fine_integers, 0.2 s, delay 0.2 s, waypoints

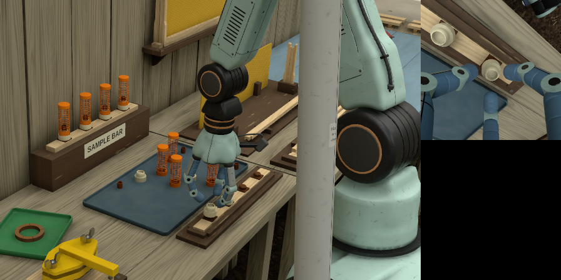R 304 39 76, 0 0 -100, -45 89 0, 33, tips 0 -25 146, 21 13 147, -21 12 146. Base. Camera -594 898 776, 66 -62 -42, -66 -75 7
30428,3855,7587,-7316,30505,-20,3345,0,-2499,14633,2105,1250,14671,-2141,1232,14648,0,0,0

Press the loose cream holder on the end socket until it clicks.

30560,4006,7387,-7310,30507,-19,2317,0,-2099,14633,1549,905,14675,-1741,1032,14648,49,-11,-5
